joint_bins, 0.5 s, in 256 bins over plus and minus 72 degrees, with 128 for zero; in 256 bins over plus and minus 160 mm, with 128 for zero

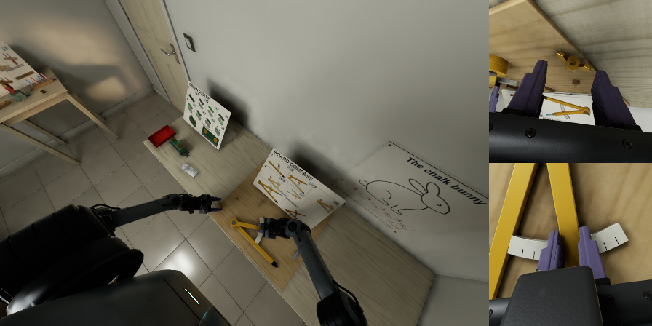R joints 33 8 -78 49 -49 -14 -7, 332 20 34, -19 38 -91, 89 45 0, 21. L joints -21 37 -23 76 -18 9 11, 286 290 37, 52 -48 -71, 66 75 -1, 51. Torso joints 677. Base. Camera 210 39 1010, 36 28 -89, 61 -79 0

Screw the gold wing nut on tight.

128 128 128 128 128 128 128 4 132 125 126 121 128 130 126 139 128 128 128 128
